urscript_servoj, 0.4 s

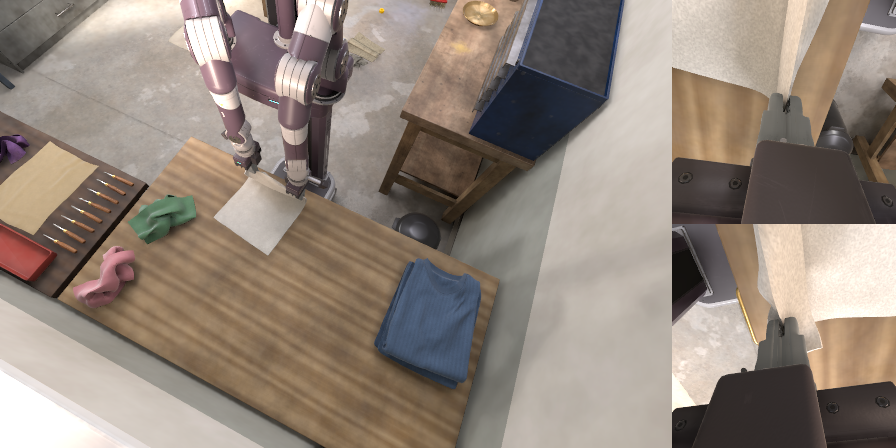R joints -43 35 61 85 -61 -1 14, 262 2 878, -1 1 -100, 100 -1 -1, 3. L joints 5 13 94 72 25 0 -121, 278 208 876, 1 0 -100, -100 2 -1, 4. Torso joints 871. Base. Camera 705 482 1884, -36 -10 -93, -43 90 7
servoj([-0.7447, 0.6173, 1.0588, 1.4759, -1.0617, -0.0163, 0.2463]) # right
rq_move(246) # right
servoj([0.0857, 0.2313, 1.6339, 1.2652, 0.4380, -0.0007, -2.1159]) # left
rq_move(243) # left
set_torso([0.871])
set_base([0.000, 0.000, 0.0000])

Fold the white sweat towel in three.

servoj([-0.7158, 0.7013, 1.0309, 1.4223, -1.0434, -0.0125, 0.2587]) # right
rq_move(247) # right
servoj([0.0606, 0.4706, 1.4166, 1.2556, 0.4106, -0.0101, -2.1205]) # left
rq_move(248) # left
set_base([0.000, 0.000, -0.0005])
